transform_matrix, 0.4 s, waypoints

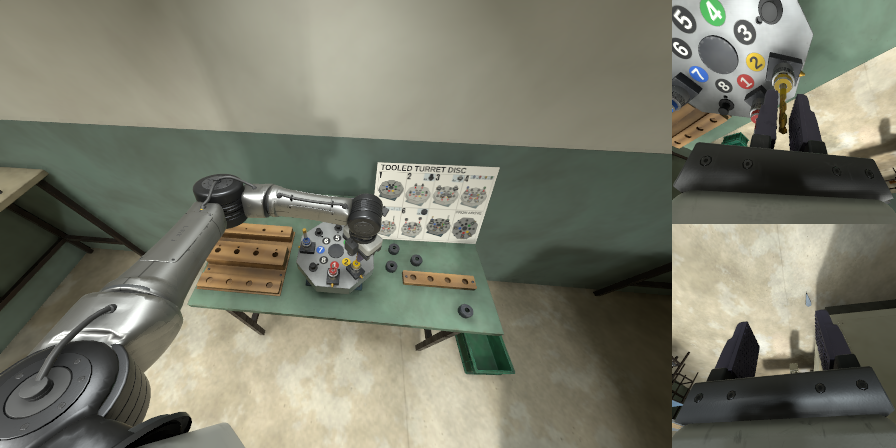R 322 -411 401, 0 0 -100, 62 -79 0, 61. L 503 198 200, 1 0 -100, -18 -98 0, 16. Base. Head 40 54. Camera 216 47 766, 46 38 -80, 64 -77 0
right matrix: 0.788 0.616 0.000 0.322 0.616 -0.788 0.000 -0.411 0.001 0.000 -1.000 0.401; gripper: 0.061
left matrix: 0.984 -0.176 0.008 0.503 -0.176 -0.984 -0.001 0.198 0.008 -0.001 -1.000 0.200; gripper: 0.016
base: 0.000 0.000 0.000
head: 0.696 0.934

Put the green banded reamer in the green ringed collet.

right matrix: 0.788 0.616 0.000 0.322 0.616 -0.788 0.001 -0.411 0.001 0.000 -1.000 0.401
left matrix: 0.984 -0.176 0.008 0.494 -0.176 -0.984 0.000 0.222 0.008 -0.002 -1.000 0.275; gripper: 0.026
base: 0.000 0.000 0.001
head: 0.694 0.935
